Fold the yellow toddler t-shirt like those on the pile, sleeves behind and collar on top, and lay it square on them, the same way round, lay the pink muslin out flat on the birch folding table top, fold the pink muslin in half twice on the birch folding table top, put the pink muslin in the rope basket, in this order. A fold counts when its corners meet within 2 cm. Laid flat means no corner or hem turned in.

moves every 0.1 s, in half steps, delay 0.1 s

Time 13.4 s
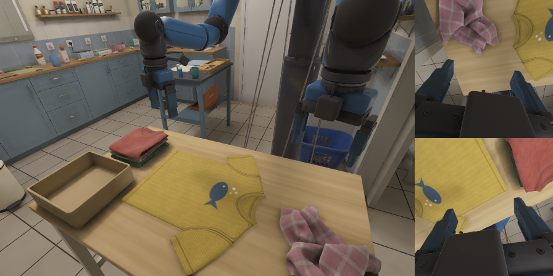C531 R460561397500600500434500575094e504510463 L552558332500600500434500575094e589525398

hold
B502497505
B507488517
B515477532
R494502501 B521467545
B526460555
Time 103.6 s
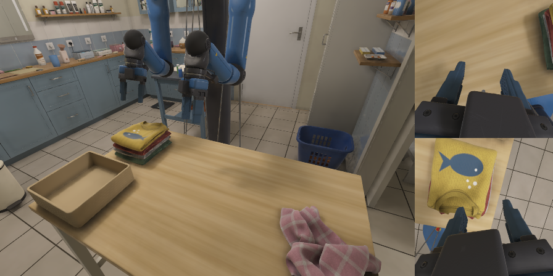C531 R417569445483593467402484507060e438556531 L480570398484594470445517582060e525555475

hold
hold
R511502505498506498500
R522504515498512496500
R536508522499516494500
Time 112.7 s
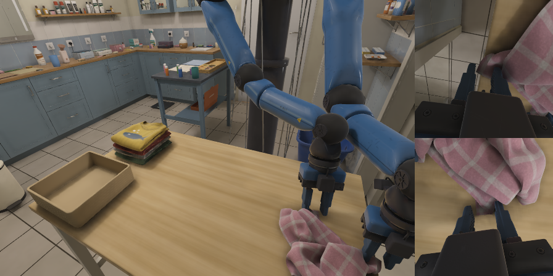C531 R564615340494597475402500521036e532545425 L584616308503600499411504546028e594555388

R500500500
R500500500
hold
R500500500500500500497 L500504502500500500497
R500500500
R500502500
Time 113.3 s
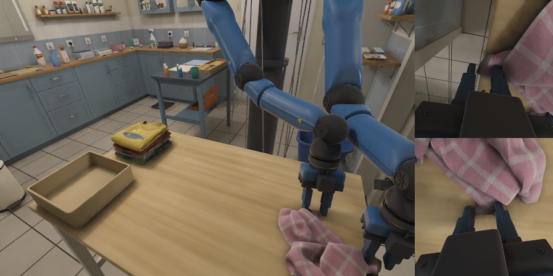C531 R565616340494597475402500522036e532545425 L584616308503600498411503546028e594555388

L498504502
R498502500
R498502500500500500497 L498504504
L498504504
R496500500500500500497
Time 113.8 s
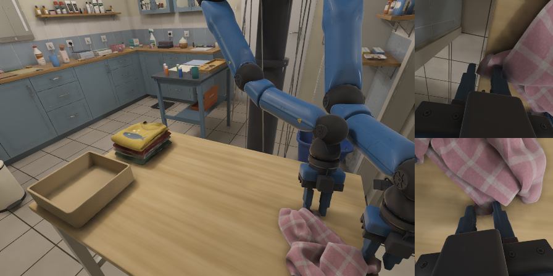C531 R565616340494597474402500522030e532545425 L584616308503600498411503546027e594555388

L498504502500500498497
R498502500500500500497
L498504504500500500497
R500502500500500500497
R498502500 L498504502502500500497
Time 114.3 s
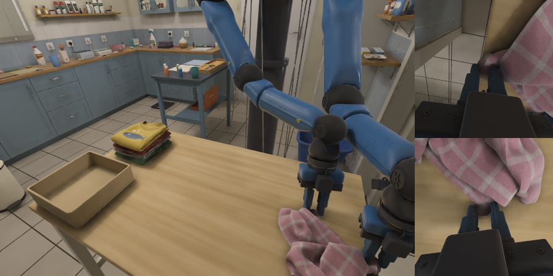C531 R564616340494597474402500522024e532546425 L583616308503600498411504546018e594556388

R500502500500500500497
L500502502500500500497
R500502500500500500497 L500502502
L498502502500500500497
R500502500500500500497
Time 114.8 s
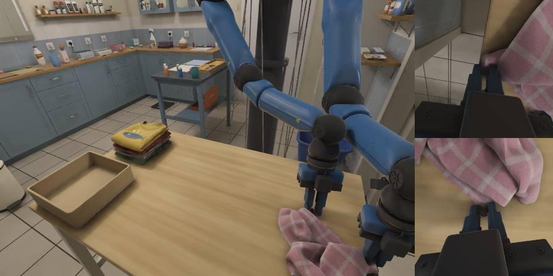C531 R564616340494597474402500522016e531546425 L583616308503600498411504546012e594556388

L500502502500500500497
R498502500500500500497 L498502502
hold
R498502500500500500497
L498502502
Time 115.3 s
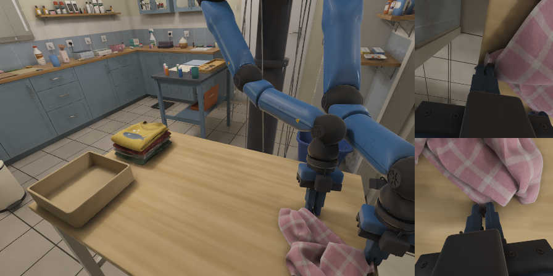C531 R564616340494596474402500522010e531546425 L582616309503600498412504546003e593556389

R500502500500500500497
hold
hold
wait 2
R500502500502500500507
hold
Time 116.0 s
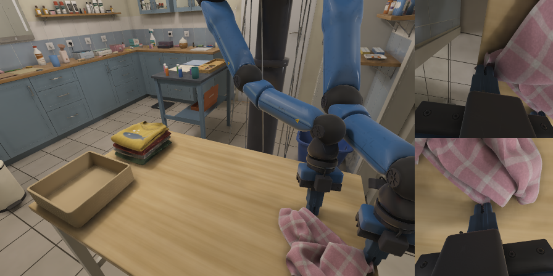C531 R564616340494596474402500522003e531546425 L582616309503600498412504546003e593556389

hold
hold
hold
hold
R494484503498496500504 L500486500500506502497
R489466507498490500500 L500466500497512506500
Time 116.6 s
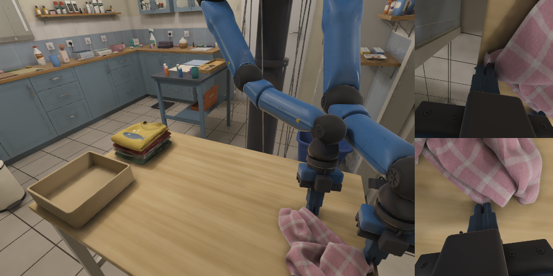C531 R563615340494597475402500521003e531546425 L582616309503600498412503547003e593556389

R483448510498484500500 L498446502493516509500
R476436513498482502500 L496434504491522511504
R470436515495482505500 L495436505487526509500
R466442512493482509500 L493442507483526504500
R464450512491482511500 L489450511484526500500
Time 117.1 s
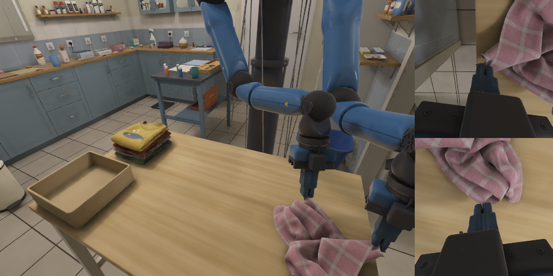C531 R557600343496595470400498506003e526553432 L581600309494599489422502563002e595559393

R462452514491482511500 L484452512484526500500
R460454515491482509500 L478454514484526500500
R458456515491482509500 L476456517484526502500
R456458515491482511500 L474458519484526502500
R456458515493482511500 L472458519482526502500
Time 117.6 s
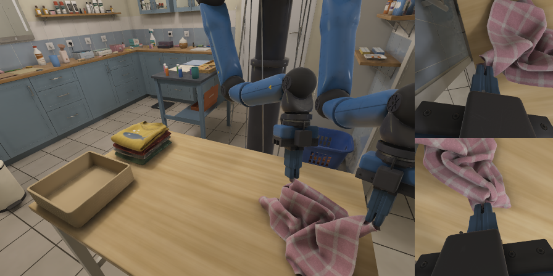C531 R546587347494592461401489489003e521559439 L576588313489596475440514579002e595562400

R454458515491482511500 L468460518482526500500
R452460514491482511500 L468458516484524500500
R452458514492482513500 L468456514484524500500
R450456514496484518500 L466456514482524498500
R446456516497484524500 L464456514480524496500
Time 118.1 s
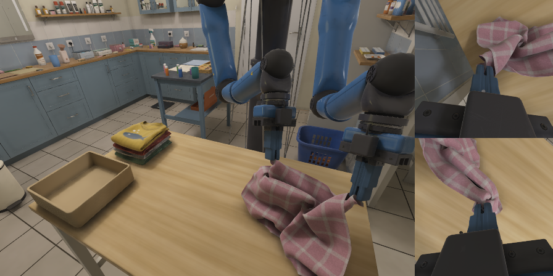C531 R533576351492588452407477473003e516563445 L567576318482591463461528588002e594565405

R442454515497484526500 L464454516480524496500
R438454515497484526500 L462454516481522494500
R436454513497482526500 L458454517481522494500
R434454512497482526500 L455454519481522494500
R432454512497484526500 L455454519481522494500
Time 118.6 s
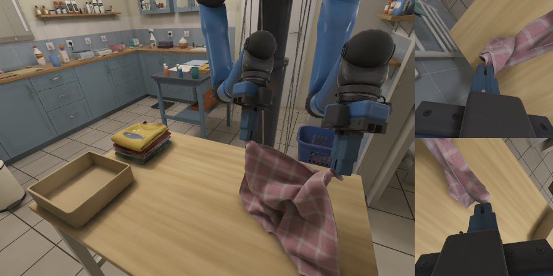C531 R516563355480583447421455460003e512564446 L556563323477584451482546587002e591566408

R432454512497484528500 L453454519480524496500
R432454510497484528500 L453454519480524496500
R434454510497484526500 L455454519481522494500
R434456510497484524500 L455454519481520494500
R434456510495486522500 L453456519481518494500
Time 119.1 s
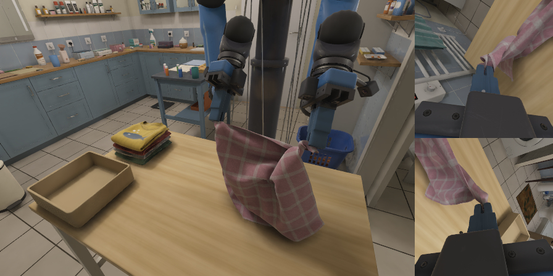C531 R498550358470575441441436450003e508565447 L544550328470575442503562578002e587565410

R435456508496488520500 L454458517481516492500
R435456508496488518500 L452456514481516492500
R435456508496488518500 L450456512481516492500
R433456506496488518500 L448456510483516492500
R435458504496488518500 L451458508483514492500
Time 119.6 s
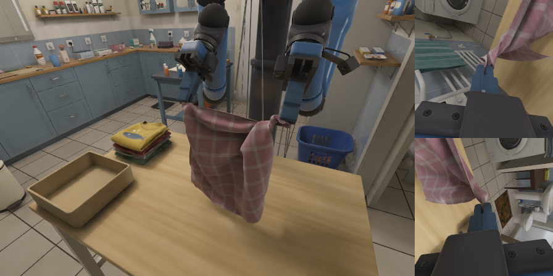C531 R480538360465566434460426446003e502564446 L530538332466567434520574564002e580564409

R447466504498490514500 L461466507485512492500
R463476504499494510500 L471478507489510495500
R482486502 L486488502
R496494502500500504500
hold
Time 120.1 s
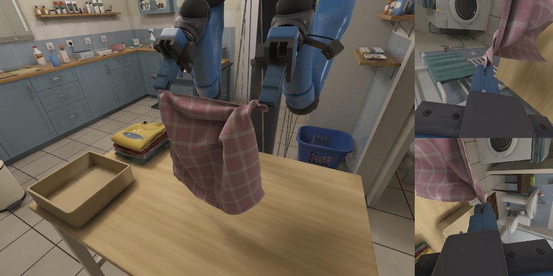C531 R469532361464562430471421445003e497563443 L522532333463562430529579554002e574562408

hold
hold
hold
hold
hold
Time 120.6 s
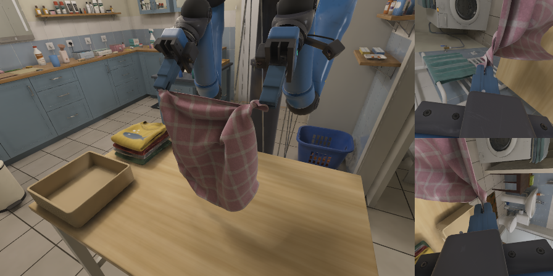C531 R469532361463562430472421445003e497563444 L522532333463562430528579555002e574562408

hold
hold
hold
hold
hold
